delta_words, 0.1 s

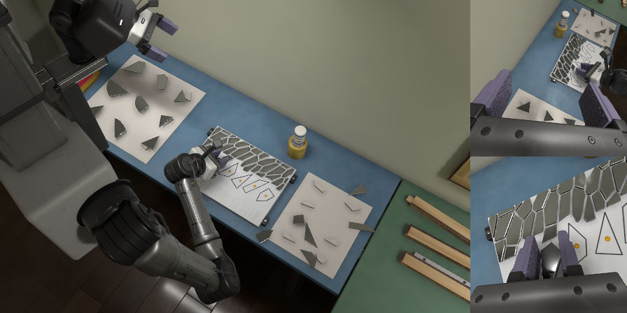R -60 1268 680, 61 60 51, 64 1 -77, 28. L -202 982 897, 80 57 -18, -23 0 -97, 94. Base. Camera 1323, -1 88 48, 100 1 0

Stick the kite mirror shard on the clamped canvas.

R down 5 near 1 close 5 L right 0 B500500500
